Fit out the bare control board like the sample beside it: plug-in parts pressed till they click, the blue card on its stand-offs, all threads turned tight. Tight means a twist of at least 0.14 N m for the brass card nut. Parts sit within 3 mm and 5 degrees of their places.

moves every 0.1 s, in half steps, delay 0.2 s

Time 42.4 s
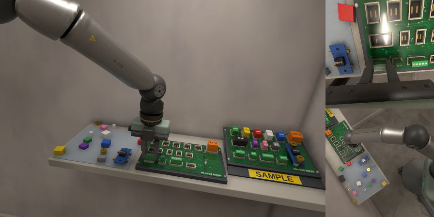C522 R494593377500600500598500483026e430487334

R500496500500500500510
R500496500500500500507
hold
hold
R500490500
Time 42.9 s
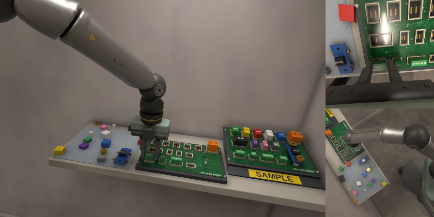C522 R494592377500600500598500483033e430486334

R499470501499498499500
R496460513496482493500
R490464530492460483500
R485476542485446476500
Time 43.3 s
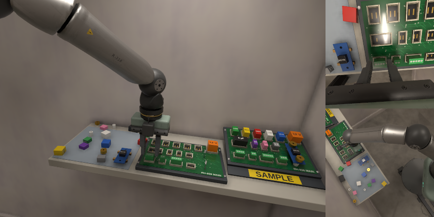C522 R494589377501600500599499483033e429485334

R484488549478436471500
R484496552472432471503
R484496552469434474500
R484496552465436475500
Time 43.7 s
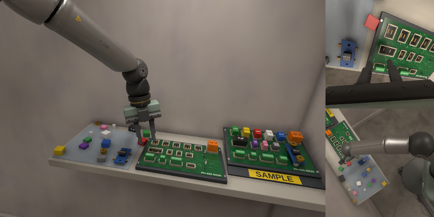C522 R491583387522597491594481530034e421481339

R484498552461438477500
R484500555457438478500
R484500552452442479500
R487506544459454484500
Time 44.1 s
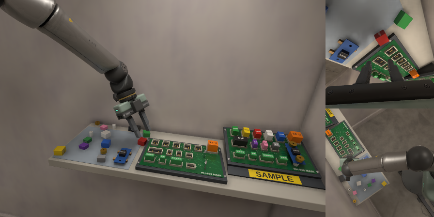C522 R487583399546587482563483576036e412482350

R491520525476474490500
R497522511490488496500
R499510504496496499500
hold
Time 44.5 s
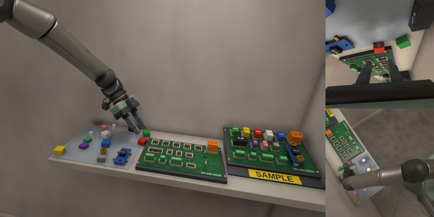C522 R485585407561576477537499593036e407487360

hold
hold
R501514499
R500528497501502501500
R500536500
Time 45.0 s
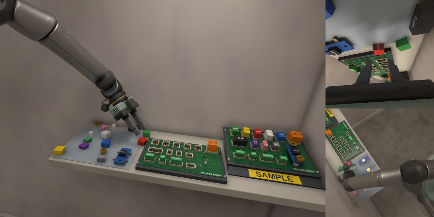C522 R485586407561576477536500593036e407488361

R500534500
R500530500
R500524500
R500514500
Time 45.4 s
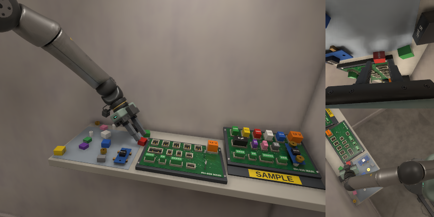C522 R485592407560576476537500593036e408491364

hold
hold
R500500500500500500463
hold
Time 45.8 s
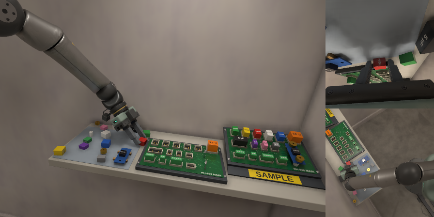C522 R485596407560576476537500593036e409493365

hold
hold
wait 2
R497478500503500506500
R497458500507500518500
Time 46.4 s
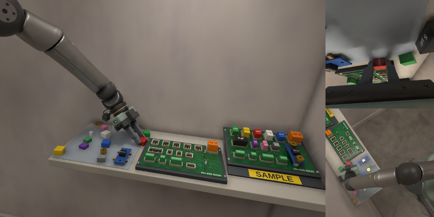C522 R485596407560576477537500593027e409493365

R496462499516500543500
R490476501526500567500
R489486503531500578500
R487492504534500584500
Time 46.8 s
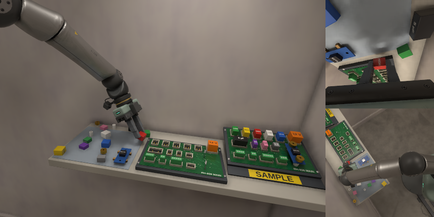C522 R483589407541590483537500593027e414488357

R487498507534500584500
R486498505535500585500
R486500505535500585500
R489502503533500580500
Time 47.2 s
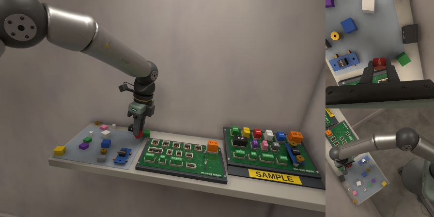C522 R481588408488599504537500593027e436496339

R493514501523500558500
R494526500512500533500
R497520500
hold
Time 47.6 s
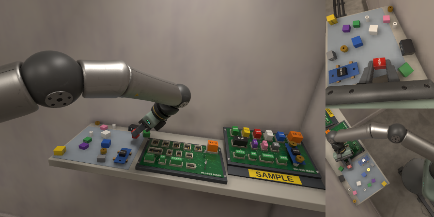C522 R479589409437573526537500593027e452520334

R499502501500500500500
R500502500
R499502499
R501512499500500503500
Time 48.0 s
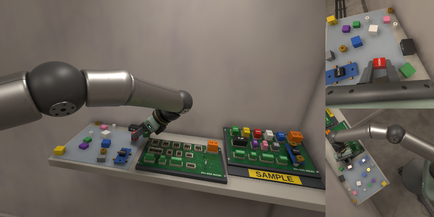C522 R478591409434571526537500593027e453525334

R501522499499500504500
R500518500
R500506500
hold
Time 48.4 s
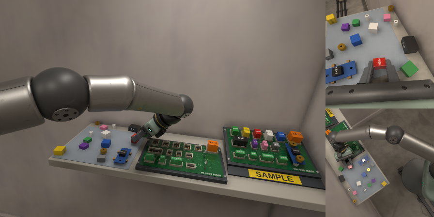C522 R478593409433570526537501593027e453528334

hold
R500500500500500500510
hold
hold
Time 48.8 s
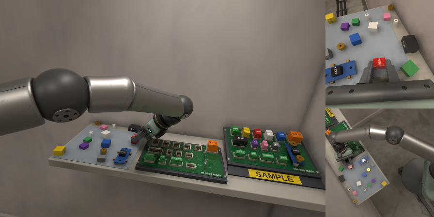C522 R478594409433570526537501593027e454528335

hold
R500496500
R500478500497500491500
R500462500490500479500
R499466501481500454500
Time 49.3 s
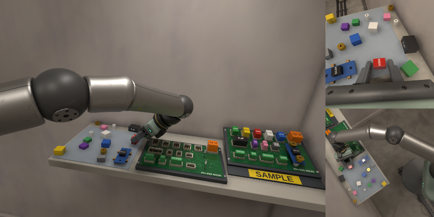C522 R478594409434570526537501593037e454528335

R499484501474500430500
R499492499469498419500
R503496497467498417500
R503498500474500430500
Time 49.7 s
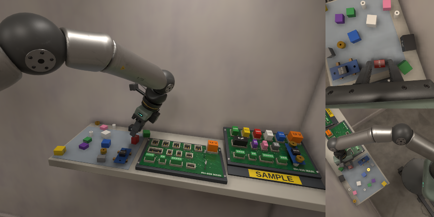C522 R478588409468594513537500593037e445506335

R500496500481500446500
R500498500488500470500
hold
hold
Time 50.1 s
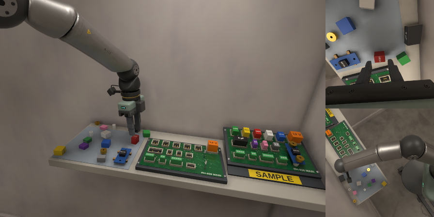C522 R478587409514599495537499593037e425488345

hold
hold
hold
R500516500500498500500
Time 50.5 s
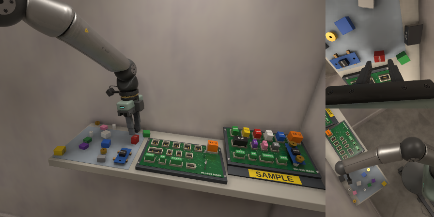C522 R478587409516599494537500593037e423488346

R500534500500496500500
R501540499
R500532500
R500518500
